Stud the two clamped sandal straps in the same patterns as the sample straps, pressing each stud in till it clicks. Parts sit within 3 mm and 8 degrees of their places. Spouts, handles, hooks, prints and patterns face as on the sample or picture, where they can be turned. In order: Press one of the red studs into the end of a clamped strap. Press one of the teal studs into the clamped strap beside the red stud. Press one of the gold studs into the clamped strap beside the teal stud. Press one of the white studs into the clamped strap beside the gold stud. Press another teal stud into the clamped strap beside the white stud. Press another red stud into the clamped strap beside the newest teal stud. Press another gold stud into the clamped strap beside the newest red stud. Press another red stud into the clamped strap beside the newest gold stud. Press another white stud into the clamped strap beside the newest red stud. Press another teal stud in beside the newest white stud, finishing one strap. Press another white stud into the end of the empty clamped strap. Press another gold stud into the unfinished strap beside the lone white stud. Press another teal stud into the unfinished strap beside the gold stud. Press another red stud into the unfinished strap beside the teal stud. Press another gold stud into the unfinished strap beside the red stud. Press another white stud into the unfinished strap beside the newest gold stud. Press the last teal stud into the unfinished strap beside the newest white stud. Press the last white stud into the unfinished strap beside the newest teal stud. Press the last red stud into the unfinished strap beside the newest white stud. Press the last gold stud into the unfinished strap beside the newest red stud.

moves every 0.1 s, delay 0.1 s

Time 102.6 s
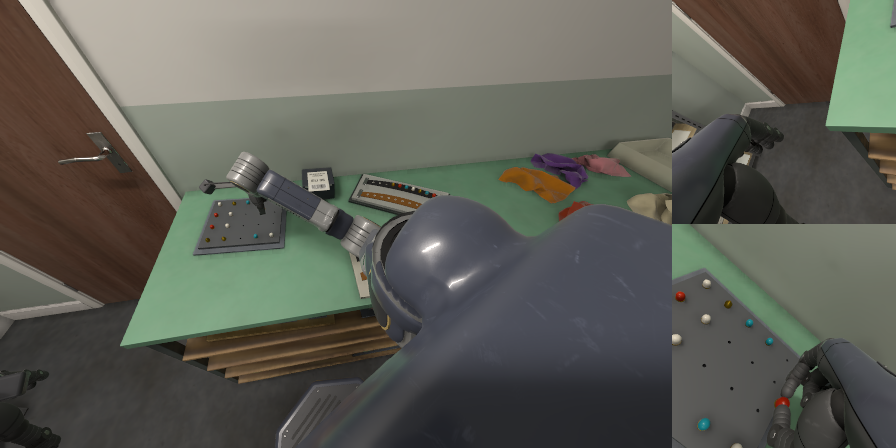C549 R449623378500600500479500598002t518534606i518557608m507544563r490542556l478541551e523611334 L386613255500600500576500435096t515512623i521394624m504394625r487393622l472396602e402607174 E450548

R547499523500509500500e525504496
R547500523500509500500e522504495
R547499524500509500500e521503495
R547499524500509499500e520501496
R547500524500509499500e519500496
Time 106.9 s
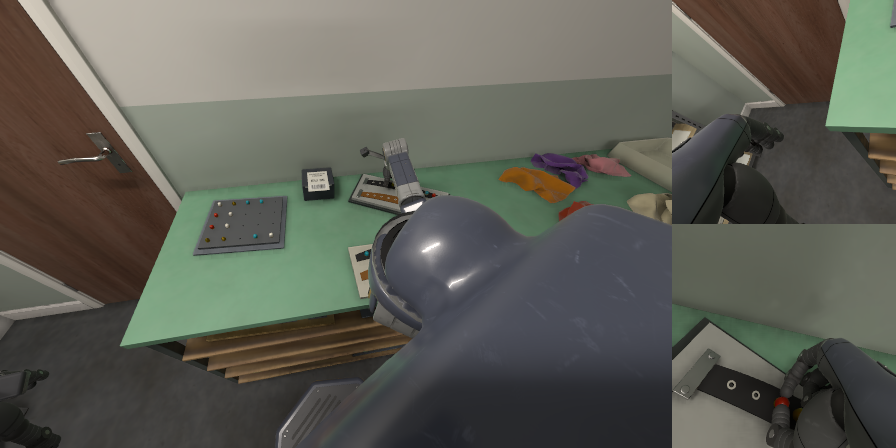C549 R552643432500600500537500593002t518534606i519557608m506545562r490543556l478542551e553606331 L386613255500600500576500435096t515512623i521394624m504394625r487393622l472396602e402607174 E450548

R500501499t502519489i503482487l501499501
R500502499t502522487i505480486m500500501
R500503498r500501499
R501505498m500501500l500501499
R501507499i505479485m500500499
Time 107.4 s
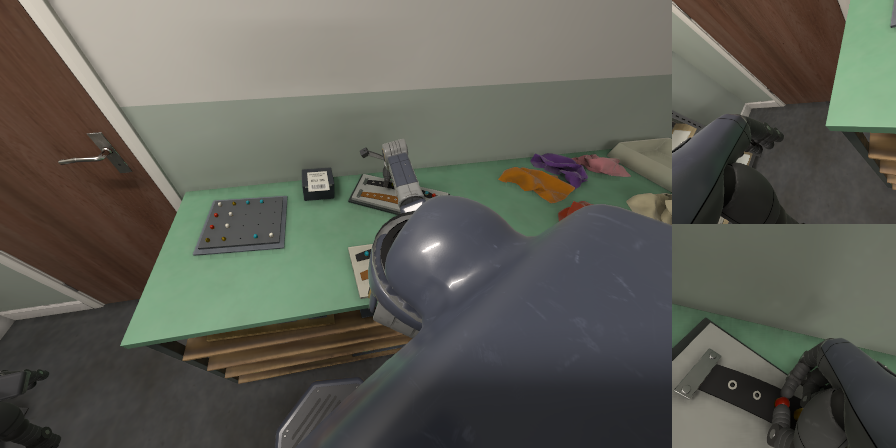C549 R552643433500600500537500593002t518534606i518557608m506545563r490543556l478541551e553606331 L386613255500600500576500435096t515512623i521394624m504394625r487393622l472396602e402607174 E450548

R501509498
R501511498
R501513498
R501515498
R501518498
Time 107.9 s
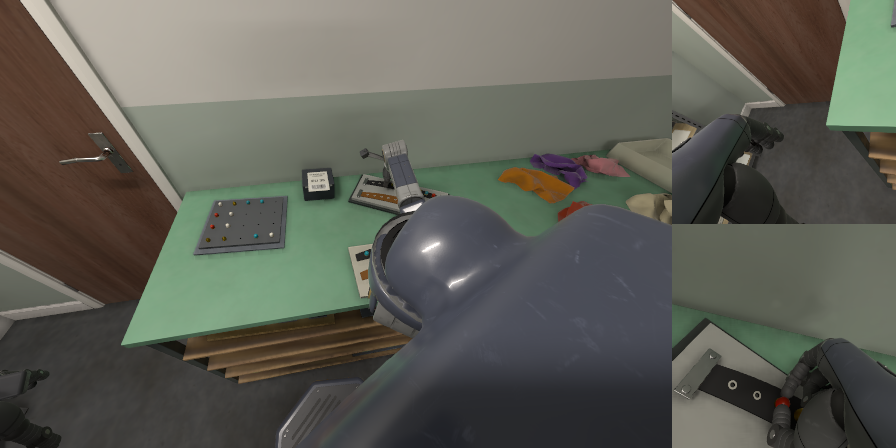C549 R552644433500600501537499593002t518534606i518557608m507545563r490543556l478542551e553606332 L386613256500600500576500435096t515512623i521394624m504394625r487393622l472396602e402607175 E450548

R501520498
R501522498
R501524498
R501526498
R501527499
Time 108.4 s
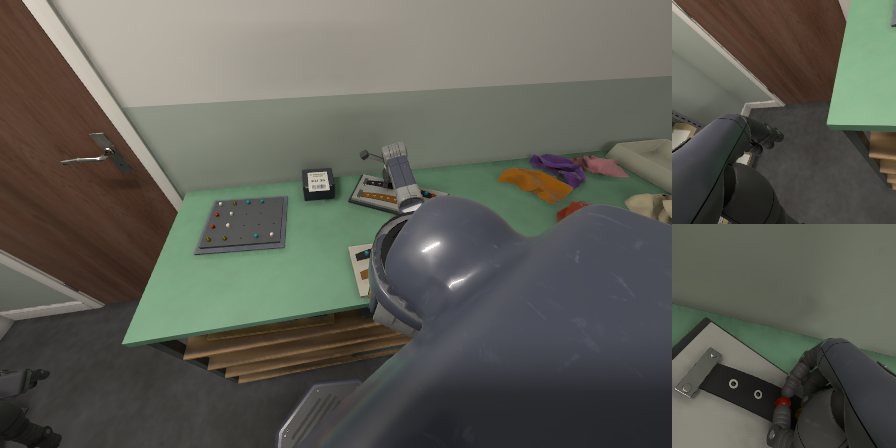C549 R552644435500600503537497593002t518534605i519558607m507545563r490543556l478542551e553607333 L386613256501600500576500435096t515512623i521394624m504394625r487393622l472396602e402607176 E450548

R501527499
Rt503523487i504480488
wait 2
R500517498t501512495i502489496
R500509498t499500500i500499500
R500504499t500498500i499501500
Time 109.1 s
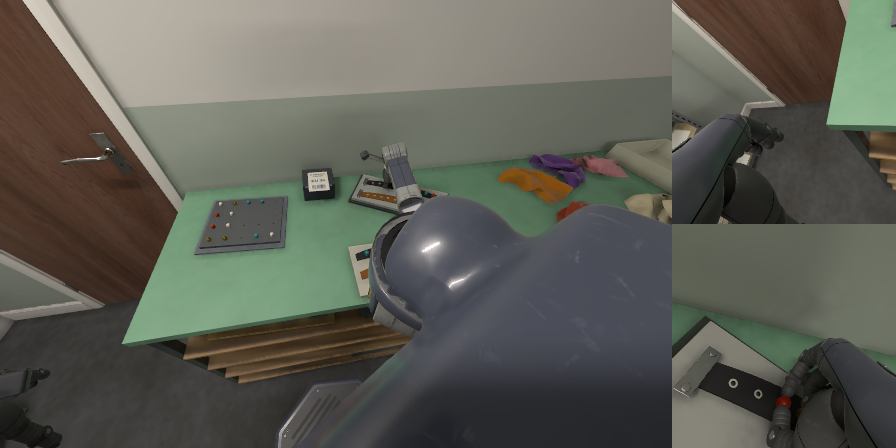C549 R552645434500600501537499593002t518534606i521557606m506545563r490543556l478542551e553607332 L386613256500600500576500435096t515512623i521394624m504394625r487393622l472396602e402607176 E450548

R500497499t500497501
R500486499i499501500e504494502
R500476498t500499500e506492503
R496465495500497500500t500501500i499502501m500499503r500498502l500499502e506491504
R490458492500494500500i499503501m500499506r500497504l500499503
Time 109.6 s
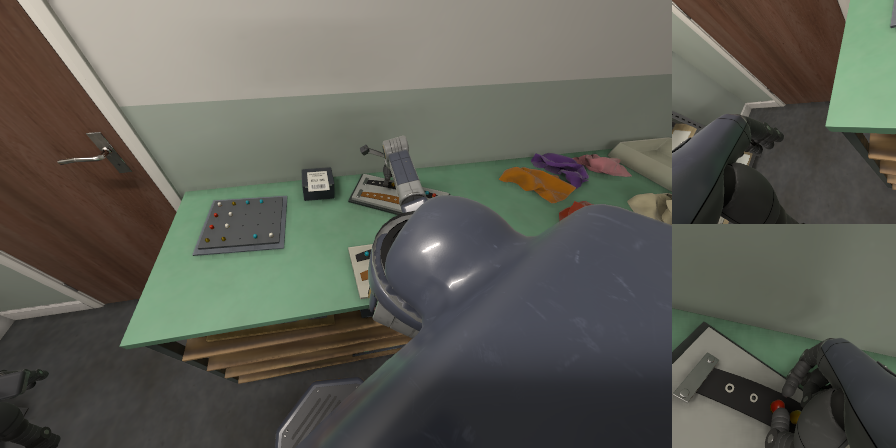C549 R552638432500600500536500593006t518531606i519558606m507545563r490543556l478542551e555604332 L386613255500600500576500435096t515512623i521394624m504394625r487393622l472396602e402606174 E450548

R478463485500493500500m500500507r500498507l501498505
R466473478500492500500i500502501m500500506l501499503
R459485473500491500500i500501501m500500505r500499503l501498503
R456495471500490500500m500499503r500500502l501498503e495513492
R454500470499490500500m500500502r500500502e494512492
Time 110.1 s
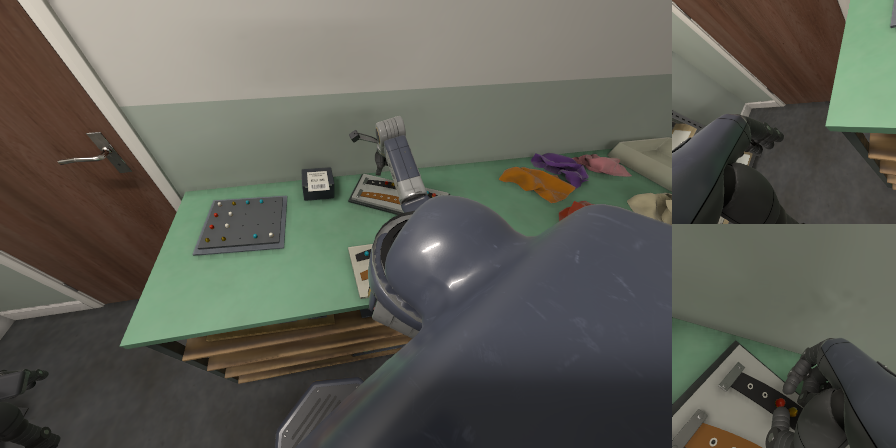C549 R533623420500600501520499598006t518532606i518562608m507543573r490540564l479539557e554607329 L386613255500600500576500435096t515512623i521394624m504394625r487393622l472396602e402606174 E450548

R455500470499490500500r500500502l500500502e491511493
R455500471499490501500m500500501r500500502e490511494
R454500471499490501500e490510496
R454500471500489500500e489508497
R455499471500489500500e488507498
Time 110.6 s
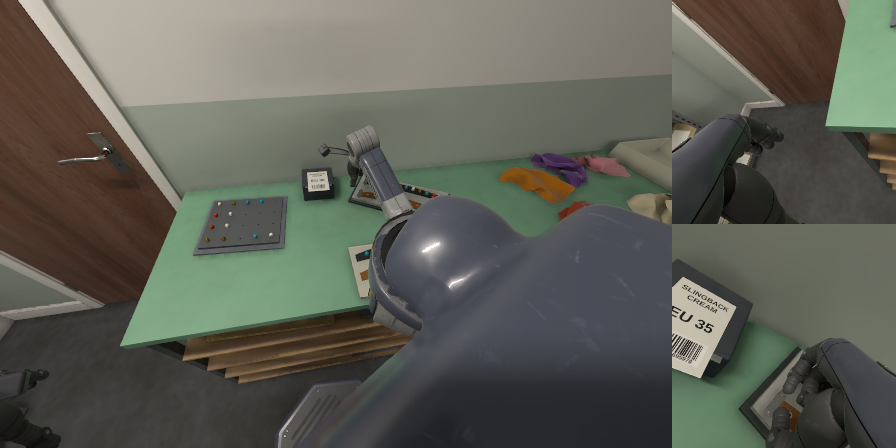C549 R510623406500600500502500600006t518532606i518562608m507543574r490540566l479539559e549613326 L386613255500600500576500435096t515512623i521394624m504394625r487393622l472396602e402606174 E450548

R456500471499490500500e488506500
R456500471499490500500e487504501
R455500471500490501500e486503502
R455499471500490501500
R456499471500490500500
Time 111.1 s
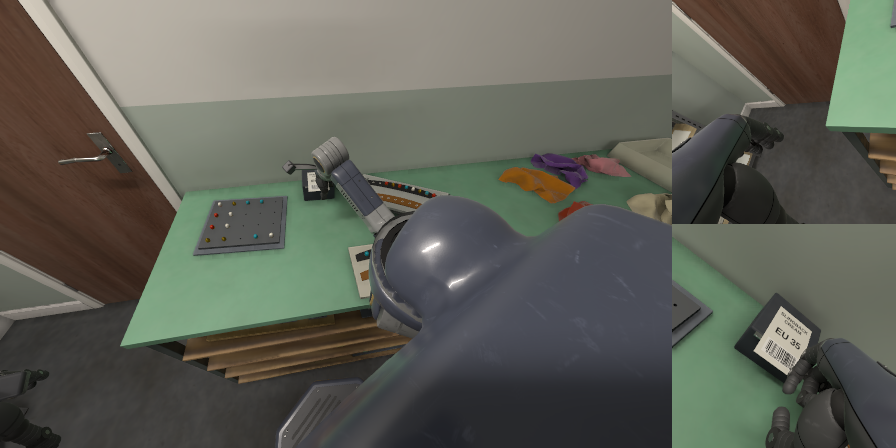C549 R482623389500600500481500598006t518532606i518562608m507543574r490540566l479539559e541616326 L386613255500600500576500435096t515512623i521394624m504394625r487393622l472396602e402607174 E450548

R456500471500490500500
R456500471500491500500e481497508
R456501471499492500500e480495509
R457506473499492501500
R460514475500493501500
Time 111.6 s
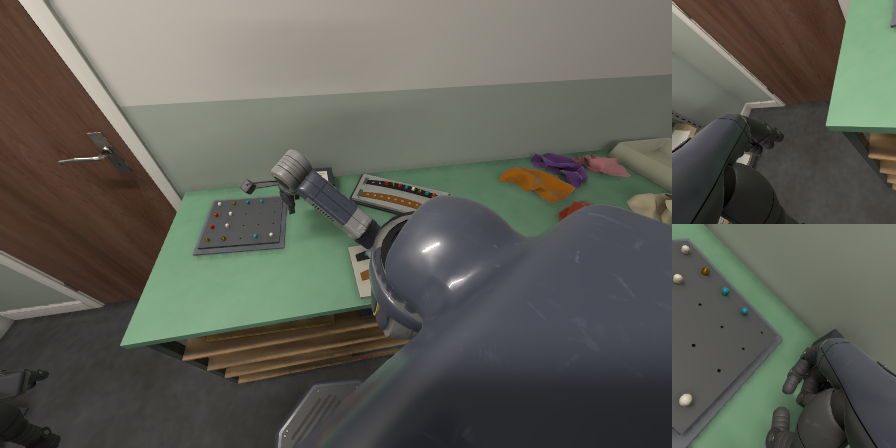C549 R459624374501600500466501594006t518532606i518562608m507543574r490540566l479539559e530615330 L386613255500600500576500435096t515512623i521394624m504394625r487393622l472396602e402607174 E450548

R470526480
R481535487500499500500
R492532493e501510488
R498522497
R501510500
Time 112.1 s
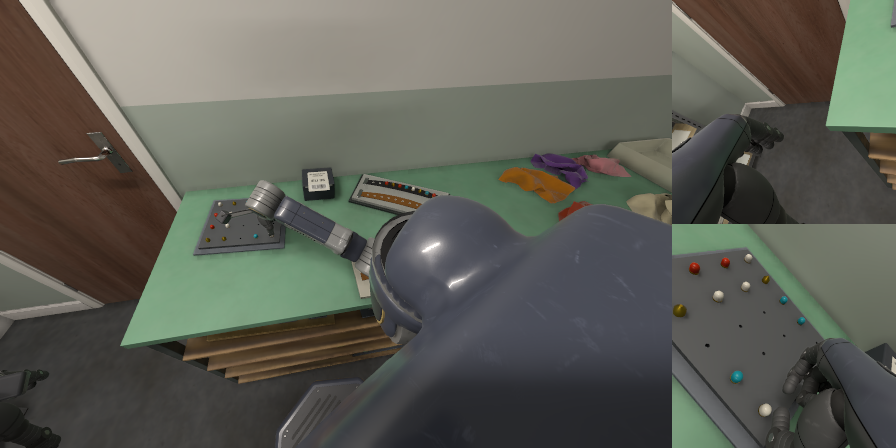C549 R447639367501600500461501592006t518532606i518562608m507543574r490540566l479539559e527620324 L386613255500600500576500435096t515512623i521394624m504394625r487393622l472396602e402607174 E450548

hold
R501500499
hold
R501500500
R501504500
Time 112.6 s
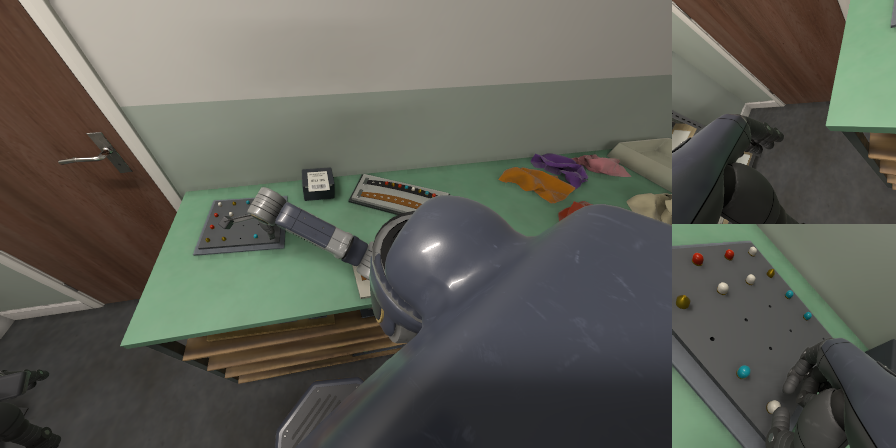C549 R447641367500600500461500592006t518532606i518562608m507543574r490540566l479539559e528621324 L386613255500600500576500435096t515512623i521394624m504394625r487393622l472396602e402607174 E450548

R502509500
R502510500
R501509500t500504500i500496500
R501506500t500505500i500495500
Ri501495500
